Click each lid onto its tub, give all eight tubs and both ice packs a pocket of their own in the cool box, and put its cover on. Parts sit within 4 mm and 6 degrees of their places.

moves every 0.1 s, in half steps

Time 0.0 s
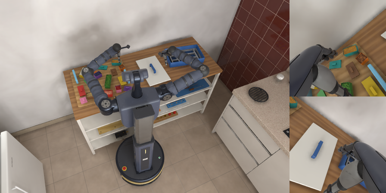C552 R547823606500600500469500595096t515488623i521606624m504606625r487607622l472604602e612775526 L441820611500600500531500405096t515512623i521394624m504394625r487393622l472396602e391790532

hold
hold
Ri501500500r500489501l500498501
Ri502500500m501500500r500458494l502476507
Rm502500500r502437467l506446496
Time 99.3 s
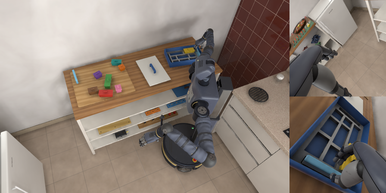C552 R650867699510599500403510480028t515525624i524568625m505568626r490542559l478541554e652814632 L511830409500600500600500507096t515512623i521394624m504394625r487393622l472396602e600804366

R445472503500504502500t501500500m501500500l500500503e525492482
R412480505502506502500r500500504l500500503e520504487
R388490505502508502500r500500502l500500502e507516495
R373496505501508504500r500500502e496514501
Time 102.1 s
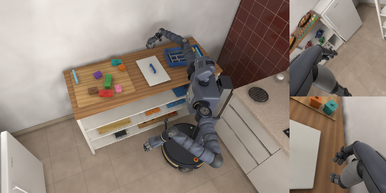C552 R515861694500600499400500496027t515526624i524568625m506568625r490540566l479539560e596805642 L521830399500600500599500516096t515512623i521394624m504394625r487393622l472396602e610804365

R496498497 B500500545
B500500529
R503502505 B501500511
R505502505 L499498506 B506500501
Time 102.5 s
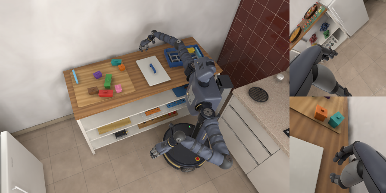C552 R501861685500600500401500488027t515526624i524568625m506568625r490540566l479539560e582805638 L529830391500600500597500524096t515512623i521394624m504394625r487393622l472396602e624804364

B514500503
B523500508
B531500512
B538501515
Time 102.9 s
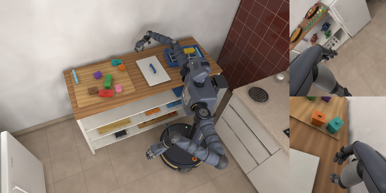C552 R486861681500600500401500486027t515526624i524568625m506568625r490540566l479539560e571805637 L520830388500600500597500526096t515512623i521394624m504394625r487393622l472396602e617804363

B545501518
B551501519
B557501519
B562501522
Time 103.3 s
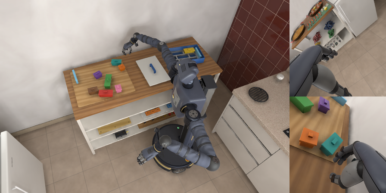C552 R453861670500600500402500480027t515526624i524568625m506568625r490540566l479539560e542805631 L505830379500600500595501532096t515512623i521394624m504394625r487393622l472396602e603804361

B565501524
R496500497 L498500498 B568502526
B570502527
B570502525
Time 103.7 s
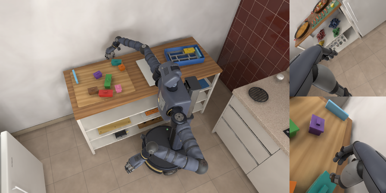C552 R410861652500600500404500472027t515526624i524568625m506568625r490540566l479539560e502805620 L485830367500600500592500539096t515512623i521394624m504394625r487393622l472396602e586804356

R500500500 B570502524
B569502525
B567502524
B563501522
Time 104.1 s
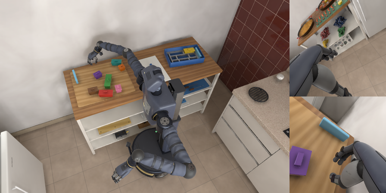C552 R369861631500600500406500465027t515526624i524568625m506568625r490540566l479539560e464805607 L466830353500600500589500546096t515512623i521394624m504394625r487393622l472396602e567804350

B559501520
B554501520
B548501519
R504498503 L502500500 B541501515
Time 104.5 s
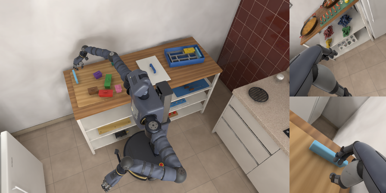C552 R340861614501600500409500460027t515526624i524568625m506568625r490540566l479539560e434805594 L453830341500600500586500551096t515512623i521394624m504394625r487393622l472396602e553804344

B534501512
L504498503 B527500509
R504498501 B519500506
B510500504
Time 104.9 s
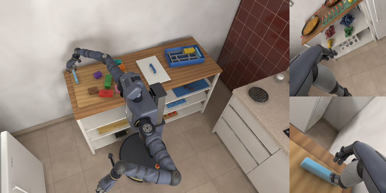C552 R327861606501600500410501457027t515526624i524568625m506568625r490540566l479539560e419805587 L446831336500600500585500553096t515512623i521394624m504394625r487393622l472396602e545804340

hold
hold
hold
hold
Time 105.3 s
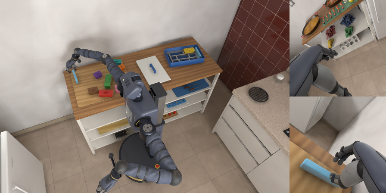C552 R327861605500600500410500457027t515526624i524568625m506568625r490540566l479539560e418805587 L447830336500600500585500553096t515512623i521394624m504394625r487393622l472396602e545804340

hold
hold
hold
hold
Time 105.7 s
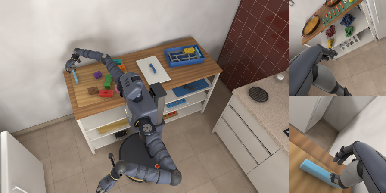C552 R327861605500600500410500457027t515526624i524568625m506568625r490540566l479539560e418805587 L447830336500600500585500553096t515512623i521394624m504394625r487393622l472396602e545804340

R504510503t500497500i500503500m500503500
R505520507
R509528510500502500500
R507528509i500501500
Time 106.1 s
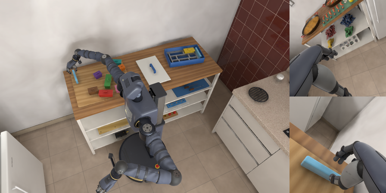C552 R327865606500600500409500458033t515523624i524571625m506571626r490540566l479539560e419805587 L447830336500600500585500553096t515512623i521394624m504394625r487393622l472396602e545804340

R505518505
hold
hold
hold
R500510502
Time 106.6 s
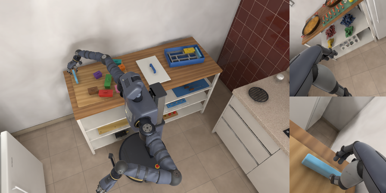C552 R328867607500600500409500458033t515523624i524571625m506571626r490540566l479539560e419806587 L447830336500600500585500553096t515512623i521394624m504394625r487393622l472396602e545804340

R500524502
R500530500502500500500
R500528500
R500522500
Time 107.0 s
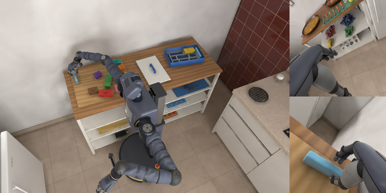C552 R328873607500600500409500458033t515523624i524571625m506571626r490540566l479539560e417807586 L447830336500600500585500553096t515512623i521394624m504394625r487393622l472396602e545804340

R500514500
hold
hold
hold
Rt500507501i500492500m500491500
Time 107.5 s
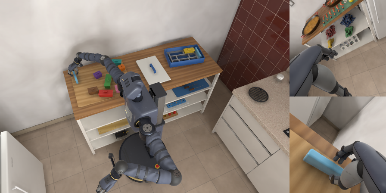C552 R328875607500600500409500458033t515523624i524571625m506571626r490540566l479539560e417807586 L447830336500600500585500553096t515512623i521394624m504394625r487393622l472396602e545804340

Rt500511501i500488500m500487500
Rt500511500i500488500m500488500
Rt500505500i500494500m500499500
Rt501507498i499498499m499497498
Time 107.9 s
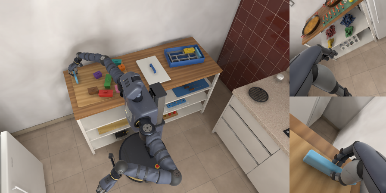C552 R328874607500600500409500458017t515529625i524561626m507561627r490540566l479539560e417807586 L447830336500600500585500553096t515512623i521394624m504394625r487393622l472396602e545804340

Rt502519493i498493496m499491495r500500498l500501498
Rt503529488i498487494m499485493r500500497l501500497
Rt503530487i498485494m499485492l501500497
R500492498t503529488m499485493r500500497l501500498
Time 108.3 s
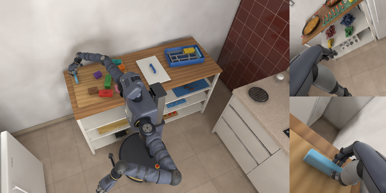C552 R328875607500600500409500458014t515532624i524561625m506561625r490540563l479539557e417807586 L447830336500600500585500553096t515512623i521394624m504394625r487393622l472396602e545804340

R500478498r500500497l500500498
R500448500l500500498
R500412500500502500500r500500497l500500498
R499404492498508500500
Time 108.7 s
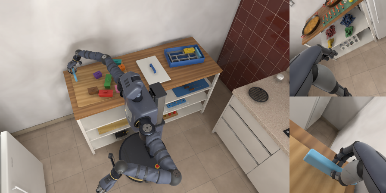C552 R328864607500600500409500458014t515532624i524561625m506561625r491540560l479539554e420806588 L446830336500600500585500553096t515512623i521394624m504394625r487393622l472396602e545804340

R499420482498522500500r500501497l500501498
R494444466498538500500
R488460451496554499500
R487468443496564497500r499501499l500501499
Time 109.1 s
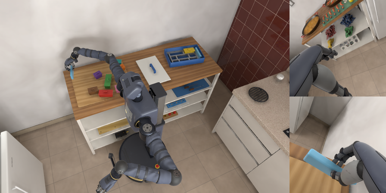C552 R327851600500600498401500484014t515532624i524561625m505561625r491541557l479540552e427806592 L447830336500600500585500553096t515512623i521394624m504394625r487393622l472396602e545804340

R486468439496570497500
R484466437496574499500
R483464432494578497500t502528488r500501499l500501499
R483462430495584495500
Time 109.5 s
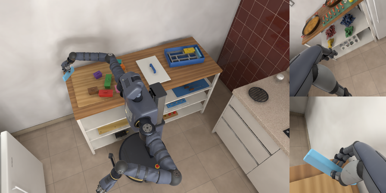C552 R324844586500600495407502537014t515532624i524561625m505561625r490542556l478541551e426805591 L447830336500600500585500553096t515512623i521394624m504394625r487393622l472396602e545804340

R482462428495588495500
R482462426495588493500
R482462424495586491500e409456428
R482462426495586491500e409448414
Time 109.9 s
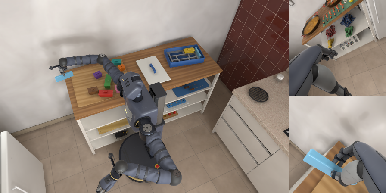C552 R320836570500600491448508585014t515532624i524561625m505561625r490542556l478542551e409798579 L447830336500600500585500553096t515512623i521394624m504394625r487393622l472396602e545804340

R485464435495578491500
R489470445495564491500
R494482463497544493500
R497490481498524498500
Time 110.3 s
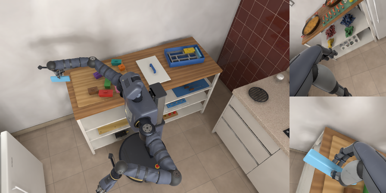C552 R317830558500599489494511599014t515532624i524561625m505561625r490542556l478542551e395791563 L446830335500600500585500553096t515512623i521394624m504394625r487393622l472396602e545804340

R499496494
R500496500498502500500
hold
hold
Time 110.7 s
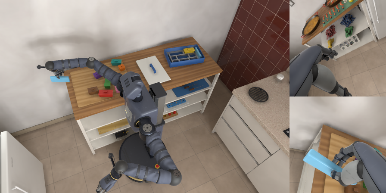C552 R317829558500599488498512599014t515532624i524561625m505561625r490542556l478542551e394791561 L447830336500600500585500553096t515512623i521394624m504394625r487393622l472396602e545804340

hold
B493500500
B479500499
B463500498
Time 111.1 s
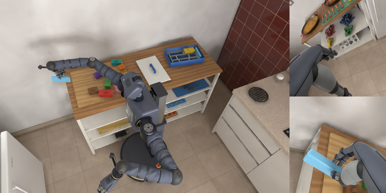C552 R321830559501599488498512599014t515532624i524561625m505561625r490542556l478542551e397791563 L450831337501600500585499553096t515512623i521394624m504394625r487393622l472396602e548804342

B453500498
B450500498
R506496501 B453500498
B464500498
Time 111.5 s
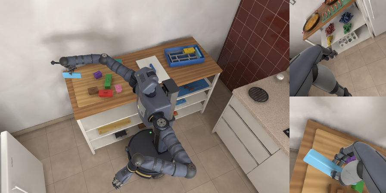C552 R343829570500599487499513599014t515532624i524561625m505561625r490542556l478542551e417791572 L471830347499600500585501553096t515512623i521394624m504394625r487393622l472396602e567804350

B480500499
B494500498
B500500493
B501500485
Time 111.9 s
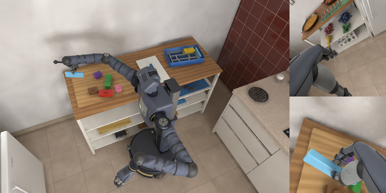C552 R345829573500599488500512599014t515532624i524561625m505561625r490542556l478542551e423791575 L470831348500600500586500552096t515512623i521394624m504394625r487393622l472396602e570804351

B501500477
R507496507 B500500470
L501498504 B500500462
L498500502 B500500455
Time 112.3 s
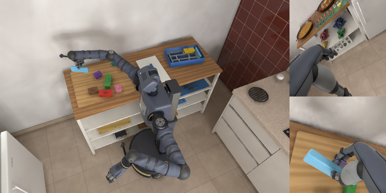C552 R356829591499599488510512599014t515532624i524561625m505561625r490542556l478542551e431791584 L458830355500600500590500543096t515512623i521394624m504394625r487393622l472396602e558804348

R498500500 B500500449
B500500444
R504498503 B500500438
B500500433
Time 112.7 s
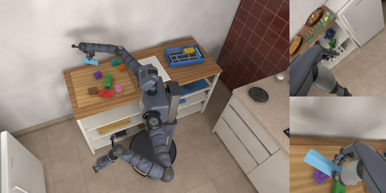C552 R377829620497599488528512595014t515532624i524561625m505561625r490542556l478542551e449791599 L436830369500600500597500526096t515512623i521394624m504394625r487393622l472396602e534804345

L500498502 B500500428
B500500425
B500500422
R502498500 B500500419
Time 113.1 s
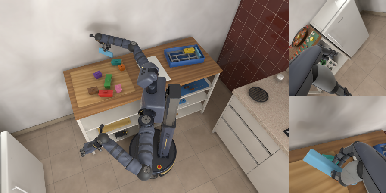C552 R413829651494599489549512587014t515532624i524561625m505561625r490542556l478542551e477791613 L411830394500600500600500503096t515512623i521394624m504394625r487393622l472396602e503804347

B500500417
B500500416
B500500417
B500500417
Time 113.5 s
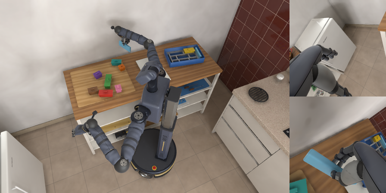C552 R458829674491599491569513572014t515532624i524561625m505561625r490542556l478542551e511791622 L393830426500600500598500478096t515512623i521394624m504394625r487393622l472396602e469804357

Rt501528488i497484494r500501500 B500500418
B500500420
B500500423
B500500427
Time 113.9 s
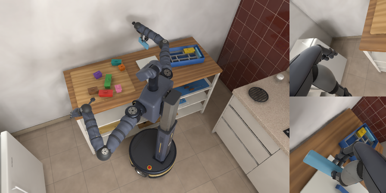C552 R506829686489599493584513553014t513532624i523561625m505561625r490543556l478542551e545791622 L383830460500600500590500456096t515512623i521394624m504394625r487393622l472396602e440804375

B500500431
B500500435
R498498498 B500500440
B500500446
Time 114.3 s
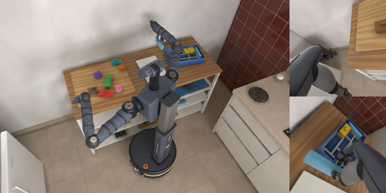C552 R541829686488599495592513538014t513532624i523561625m505561625r490543556l478542551e572791616 L381830485500600500581500441096t515512623i521394624m504394625r487393622l472396602e420804395

R498498500500500498500 B500500453
L499502496 B500500460
B500500467
R498498498 B500500474
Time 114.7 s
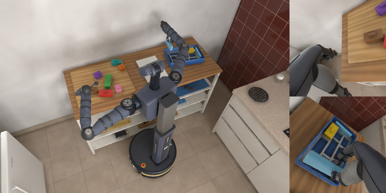C552 R568829683489599497596512525014t513532624i523561625m505561625r490543556l478542551e588791609 L382830505500600500572500430096t515512623i521394624m504394625r487393622l472396602e410804409

Rt504528489 B500500481
R498498500 B500500489
R496498499 L498500498
hold
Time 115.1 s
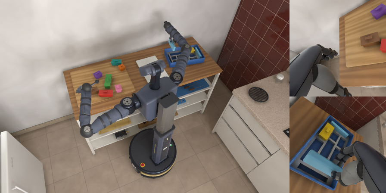C552 R573829681489599497597512522014t514532624i523561625m505561625r490543556l478542551e592791607 L383830509500600500570500428096t515512623i521394624m504394625r487393622l472396602e408804413

hold
L500498498
hold
hold
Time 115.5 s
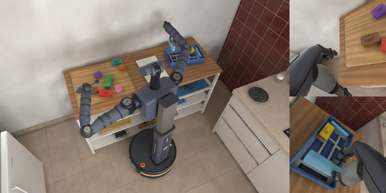C552 R573829681489599497597512522014t514532624i523561625m505561625r490543556l478542551e592791607 L383830508500600500570500428096t515512623i521394624m504394625r487393622l472396602e408804413

hold
R500504498
R500514498
R500534500
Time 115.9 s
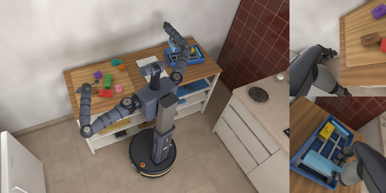C552 R573832681489599497597512522014t514532624i523561625m505561625r490543556l478542551e593792607 L383830508500600500570500429096t515512623i521394624m504394625r487393622l472396602e408804413

R500556500
R500576498500502500500
R500584498
R500580498
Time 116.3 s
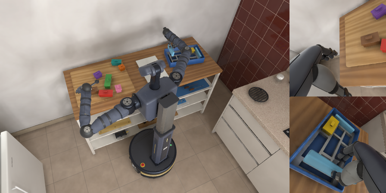C552 R573848681489599497597511522014t514532624i523561625m505561625r490543556l478542551e594798607 L383830508500600500570500428096t515512623i521394624m504394625r487393622l472396602e408804413

R500566498
R500546498e505512497
R500528498e500502500
R500512498
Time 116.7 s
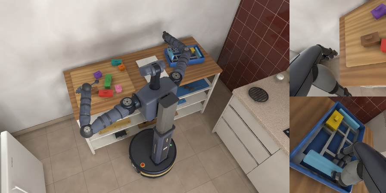C552 R573858681489599497597512522014t514532624i523561625m505561625r490543556l478542551e595801607 L383830508500600500570500429096t515512623i521394624m504394625r487393622l472396602e408804413

hold
hold
hold
R500520500
R500542500
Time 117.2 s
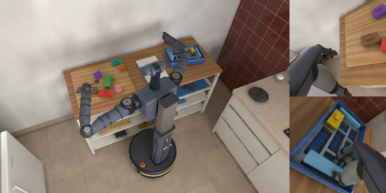C552 R573861681489599497597512522014t514532624i523561625m505561625r490543556l478542551e595802607 L383830508500600500570500428096t515512623i521394624m504394625r487393622l472396602e408804413

R500550500
R500544500
R500534500
R500524500
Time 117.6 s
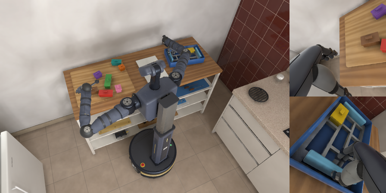C552 R573870681489599497597512522014t514532624i523561625m505561625r490543556l478542551e594806608 L383830508500600500570500428096t515512623i521394624m504394625r487393622l472396602e408804413

R498520498
R498518498
R500516500
R502514500
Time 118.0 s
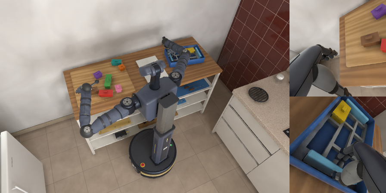C552 R573874681489599497597512522014t514532624i523561625m505561625r490543556l478542551e593807608 L383830508500600500570500428096t515512623i521394624m504394625r487393622l472396602e408804413

hold
R500502498
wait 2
Rt502522492i499488496m500489495
R500500500t501508498i500496499m500496499
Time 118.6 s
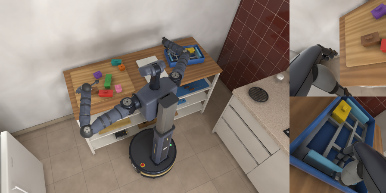C552 R573875681489599498597512522014t514532624i523561625m505561625r490543556l478542551e593808608 L383830508500600500570500428096t515512623i521394624m504394625r487393622l472396602e408804413

R500496500t500499500i500501500m500501500
R498492500t500498500i499502500m500502500
R498484500t500497500i499503500m500503500
R494474499t500496500i500504500m500504500
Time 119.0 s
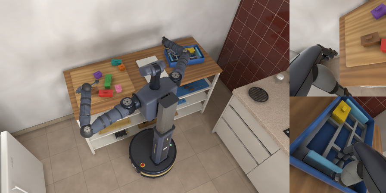C552 R573874681489599497597512522018t514530624i523563625m506563626r490543556l478542551e594807608 L383830508500600500570500428096t515512623i521394624m504394625r487393622l472396602e408804413

R494468497t500495500i500505500m500505500r500498503l500498504
R489466496502498500500i501503500r500499503l500499503
R469468491502488500500t501498500r500498506l501498505e505482497
R442474482502476500500m501500500r500499504l500500503e502480498
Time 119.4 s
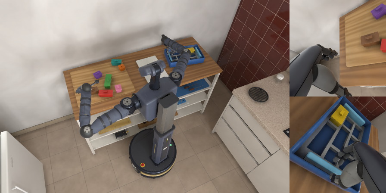C552 R569866680488599498596512525028t514525624i523568625m506568626r490541560l478540554e594804607 L383830508500600500570500428096t515512623i521394624m504394625r487393622l472396602e408804413

R411484473504462499500l500500503
R388494467507454497500r500500502l500500502
R374500463505450497500r500500502
R373502460504448499500r500500502l500500501
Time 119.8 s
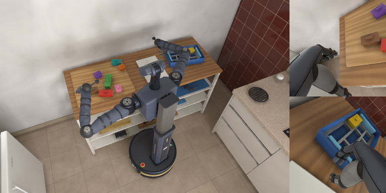C552 R546864673491600498583508555028t515525624i524568625m507568626r490541564l478540558e591803609 L383830508500600500570500428096t515512623i521394624m504394625r487393622l472396602e408804413

R373500462504446499500r500500502l501500501e461490512
R373500462504446499500
R373498460504448499500
R373500460504448499500l500499501
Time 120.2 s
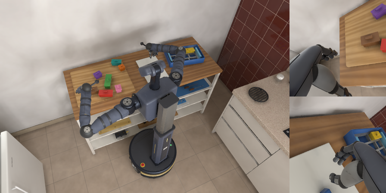C552 R519864664493600498555505584028t515525624i524568625m507568626r490541565l479540559e581802611 L383830508500600500570500429096t515512623i521394624m504394625r487393622l472396602e408804413

R373500462504446499500e437498512
R373500462502446498500e434496509
R375500461502448498500e430498506
R375500461504448499500e424498503
